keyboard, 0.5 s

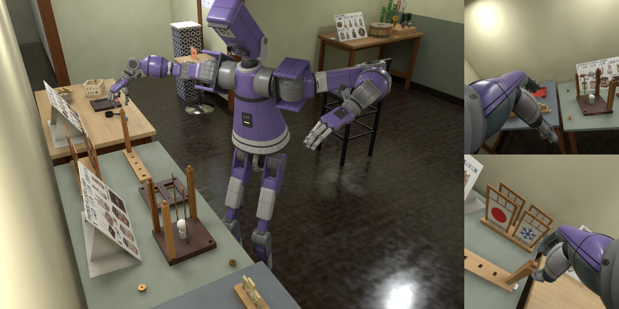R -599 782 1864, 0 100 0, -88 0 -47, 41, tips 15 19 125, 24 75 125, 7 75 125, -10 40 66. L 270 605 1109, -41 91 6, 66 26 70, 96, tips 15 12 123, 21 -106 124, 4 -106 125, -13 -107 122. Base. Camera 1095, -1 51 86, 100 2 0

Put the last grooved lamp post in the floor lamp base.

R> f61 x9 thumb 1 7 -1 index 0 -5 0 middle 0 -4 0 ring 0 1 -1
